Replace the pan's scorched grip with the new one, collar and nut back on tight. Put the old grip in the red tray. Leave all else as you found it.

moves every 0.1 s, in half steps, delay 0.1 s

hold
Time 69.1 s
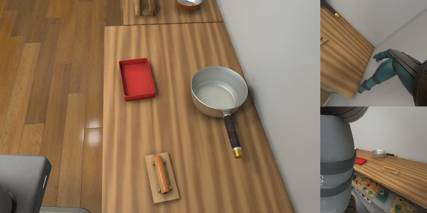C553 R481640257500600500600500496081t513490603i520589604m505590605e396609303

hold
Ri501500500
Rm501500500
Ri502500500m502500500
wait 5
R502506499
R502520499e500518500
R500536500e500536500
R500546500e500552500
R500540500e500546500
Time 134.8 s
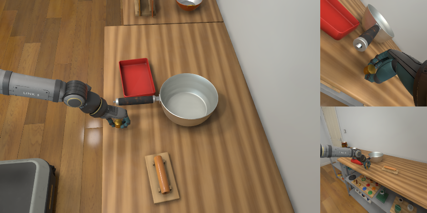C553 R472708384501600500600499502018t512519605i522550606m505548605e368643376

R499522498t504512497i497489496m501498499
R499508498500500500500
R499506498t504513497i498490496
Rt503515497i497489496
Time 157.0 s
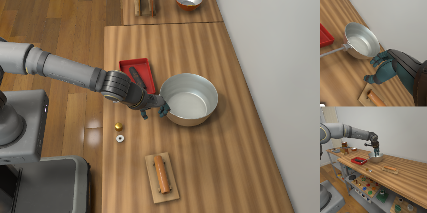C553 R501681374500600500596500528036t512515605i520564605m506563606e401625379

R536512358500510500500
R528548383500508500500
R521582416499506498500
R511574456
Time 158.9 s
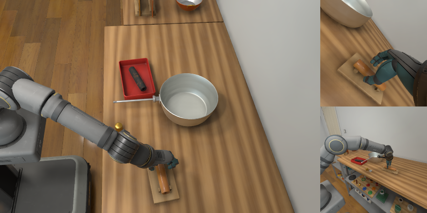C553 R507704344500600500598500521042t512512605i520566605m506566606e412637365

hold
hold
hold
Rt500504500i500497500m499496500
Rt500506500i500495500m499494500
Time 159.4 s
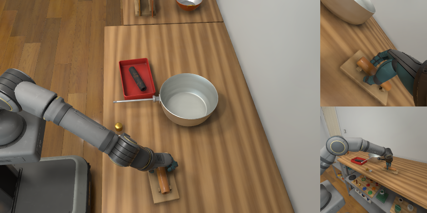C553 R507708344500600500598500521042t512512605i520566605m506566606e413638365

Ri500495500
Rt500505500i500495500m500494500
Rt500505500i500495500m500494500
Ri500495500m500494500
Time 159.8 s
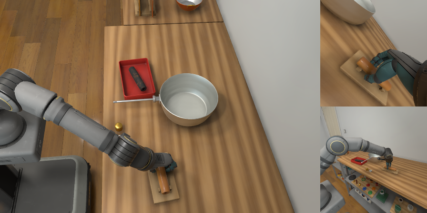C553 R507708344500600500598500521031t512517605i520561605m505560606e413638365

Rt500505500i500495500m500494500
Rt500500499i500495500m500499499
Rt500502499i500499500m500498499
Rt501509498i499498499m500495498
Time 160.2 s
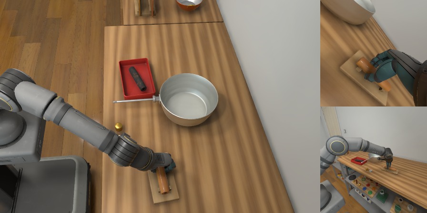C553 R507708344500600500598500521024t512519605i520556606m505556606e413638365

Rt502516496i499496498m500493497
Rt502519495i499493498m500491497
R500490500
R500448500t501517496
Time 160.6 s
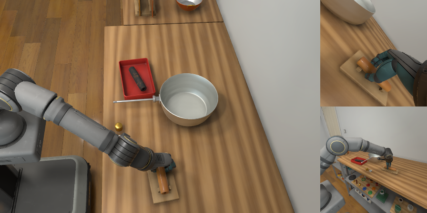C553 R507708344500600500598500521022t513521604i520556605m505555605e413638365

R498400501498502501500i499492498
R490368509498508501500m499490496
R479366520500518500500
R457400541500536500500
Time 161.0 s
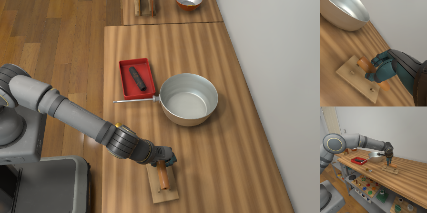C553 R506694344500600499598500519022t513521604i520556605m505556606e410635367

R437440558500552500500
R424476572501562502500
R419492576500566500500
R419500576501566502500
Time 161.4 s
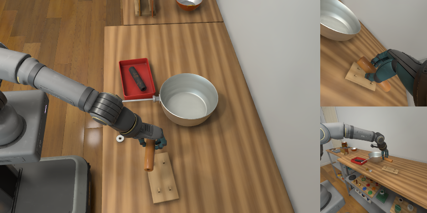C553 R497681353500600499600500493022t513521605i520556605m505555606e397623378

R421500575501566502500
R421500575501566502500
R423500575500568500500
R421500575500568500500
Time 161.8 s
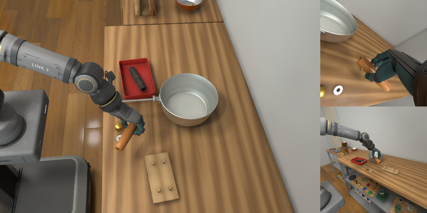C553 R482681366500600500589501454022t513521605i520556605m505555606e382617385

R422500573498568501500
R420500573498568501500
R420500573499568502500
R421498575499568502500
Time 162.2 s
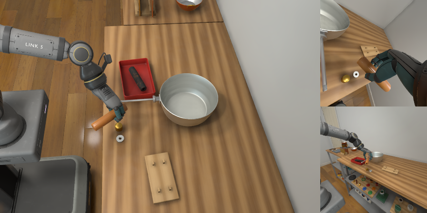C553 R468681379501600501563500423022t513521605i520556605m505555606e374616385

R423504575499568502500
R426524572499564502500
R434548563501556502500
R458570543501538504500
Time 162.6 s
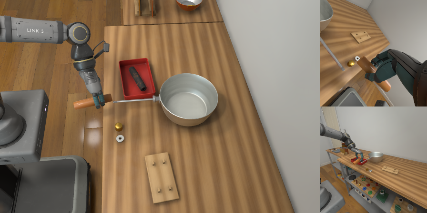C553 R455682392501600500528500404022t513521605i520556605m505555606e374616387

R487578522
R512562507t500517495m500491497
R528536503
R523512502500500500500
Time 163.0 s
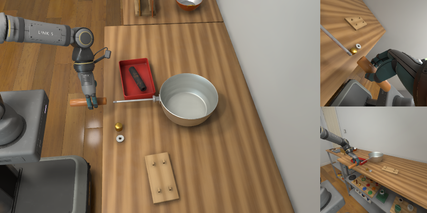C553 R450694398500600500511500401022t513521605i520556605m505555606e380617391

hold
R504500499
hold
hold
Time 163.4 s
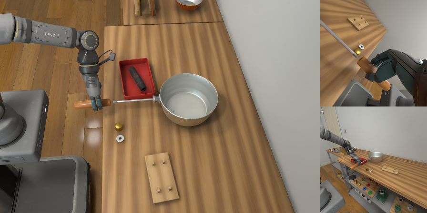C553 R453696398500600500511500401022t512521604i520556605m505556606e382618393

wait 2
R508498500500500506500
R515498500501500510500
R515500500501500510500
hold
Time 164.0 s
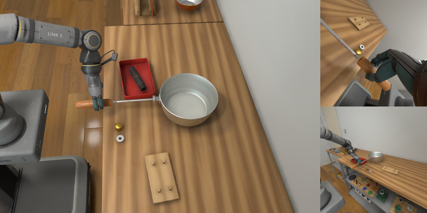C553 R454696398496600500511500401022t512521604i520556605m505556606e384618394

hold
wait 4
R504498499
R508498500
R513498501
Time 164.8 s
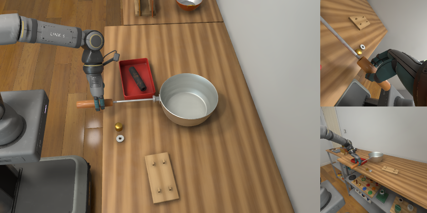C553 R455696398495600500511501401022t512521604i520556605m505556606e385619394

R513498501
R516498500
R518500499
R515500500
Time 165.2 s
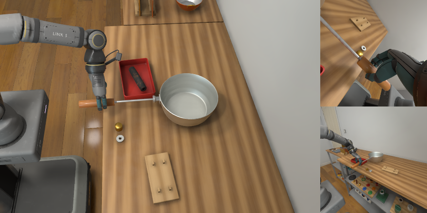C553 R457696399495600500511501401022t512521604i520556605m505556606e387619395

Rt502516496m500490496
hold
hold
hold
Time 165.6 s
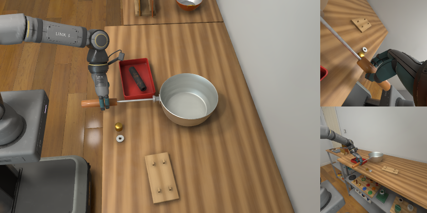C553 R459696399495600500511501401022t512521605i520556605m506555606e388620396

R532500502
R561500504
R587500508
R591500508
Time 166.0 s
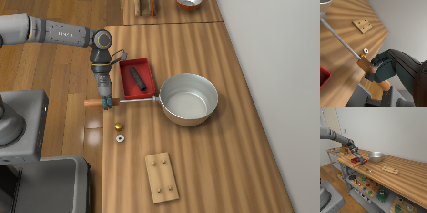C553 R463696399495600500511501401022t512521605i520556605m506555606e392622397

R591498508
R589500509
R583500507
R572500505
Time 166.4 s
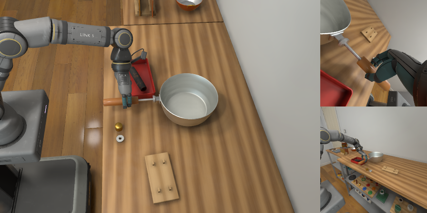C553 R479696401494600500511501401022t512521605i520556605m506555606e404629402

R553498504
R534498503
R517498502
hold
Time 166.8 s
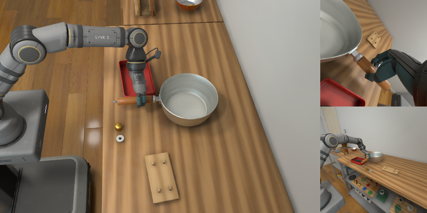C553 R489696402494600500511500401022t512521605i520556605m506555606e412637404

hold
R501500498
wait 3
R500498500500502500500t501509498i500497499m499495498
Rt499500500i500499500m500499500
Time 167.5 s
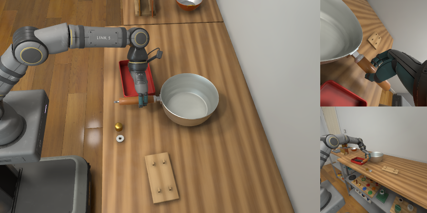C553 R490696402495600500511501401022t512521605i520555605m506555606e413638404

Rt500499500i500501500m500501500
Rt500499500i500502500m500502500
R499498498t500499500i500503500m500502500
R499492498t500498500i500503500m500503500
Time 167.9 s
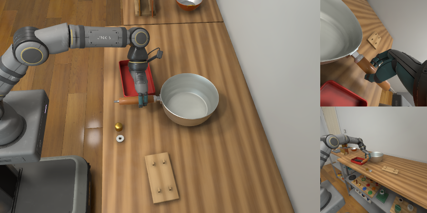C553 R490696403495600500510500401026t512519605i520557605m506557606e413638404

R499468498t500492499i500508500m500509499
R501444498t500493500m500509499
R501424498500498500500t501495500i500506500
R499422498m500502500
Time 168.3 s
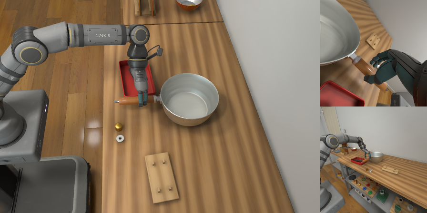C553 R490691403495600500510500401038t512513604i520564605m506564605e413637404

R499444498
hold
R499492498t500501500
hold
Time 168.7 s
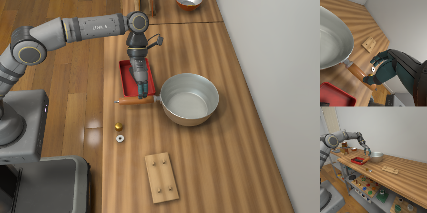C553 R490681402495600500511500401043t513511605i520566605m506567605e412637404

hold
R502500499
B499500500
B492500500
B480501500
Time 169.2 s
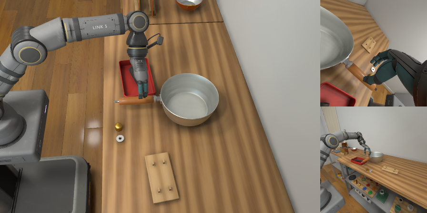C553 R490681403495600500511500401042t513512605i520566605m506567605e412637404

B465502500
B452503500
B443504500
B438504500
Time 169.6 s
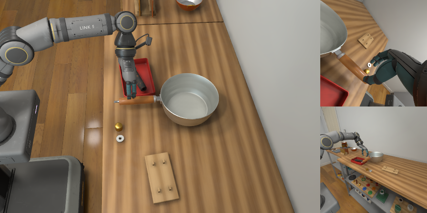C553 R478681402494600500511500401042t513512605i520566605m506567605e400637403

B436504500
B438504500
B445504500
B455503501
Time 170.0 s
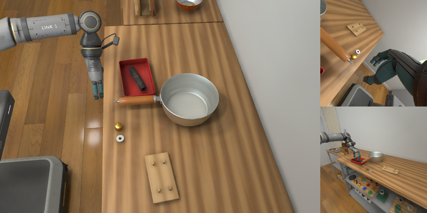C553 R452681401495600500511500401042t513512605i520566605m506567605e375637402

B468502501
B483501500
hold
hold
